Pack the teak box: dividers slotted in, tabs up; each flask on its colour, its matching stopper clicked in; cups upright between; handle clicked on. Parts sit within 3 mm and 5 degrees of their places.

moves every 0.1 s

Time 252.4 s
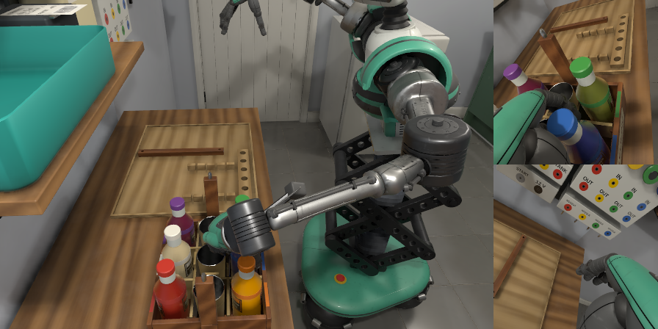C536 R495569509500600499401500516096t515488623i521606624m504606625r487607622l472604602e550550581 L496635361521597514561498421063t515492624i524414625m506414625r490460566l478461558e574579366

L501477500
L501467500l501500501
L501463501
L501466504500501500500
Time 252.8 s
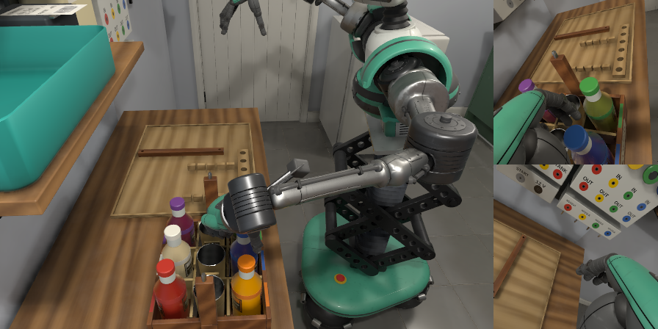C536 R495569509500600499401500516096t515488623i521606624m504606625r487607622l472604602e550550581 L497622361521597514561498421063t515492624i524414625m506414625r490460566l479461559e575577366

L500471509500503501500
L500476522499506502500
L499480534498509503500
L498485545498511504500
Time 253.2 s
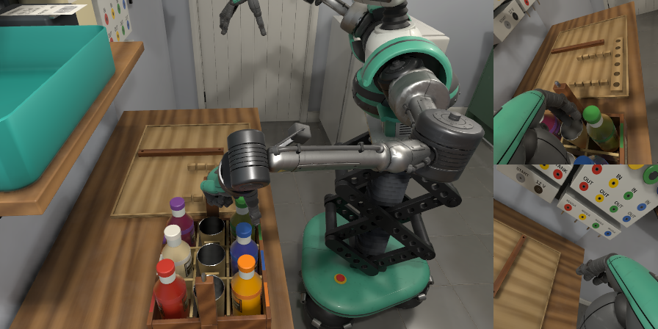C536 R495569509500600499401500516096t515488623i521606624m504606625r487607622l472604602e550550581 L496613367520597511556498417063t515492624i524414625m506414625r490460566l479461560e576576365

L497492552498513505500
L494500555498514505500
L490506554498515506500
L486511552499515506500
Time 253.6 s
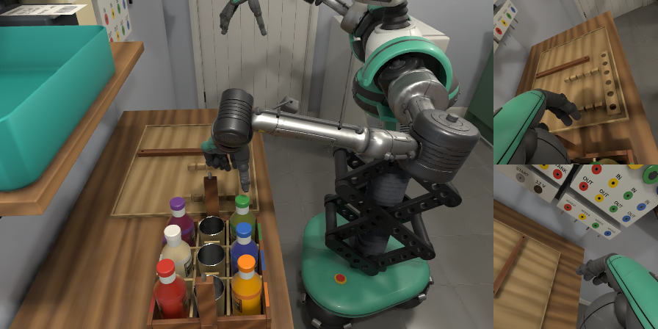C536 R495569509500600499401500516096t515488623i521606624m504606625r487607622l472604602e550550581 L493610389514599504539498408063t515492624i524414625m506414625r490460566l479461560e573578366

L483513550499515506500
L480514549499515506500e468516511
L477514548500514506500
L476514547500512506500t500493500i500504500m500503500l500500499
